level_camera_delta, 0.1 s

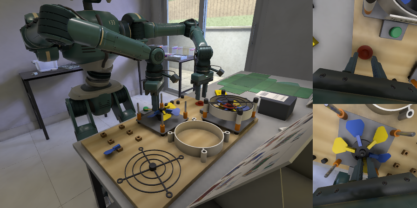R -15 309 639, -1 100 1, -27 1 -96, 13. L 208 334 798, 0 100 0, -79 0 -61, 37. Base. Camera 394, -2 42 91, 100 4 0

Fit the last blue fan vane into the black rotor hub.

R494487492499495499507 L500500500 B500500500
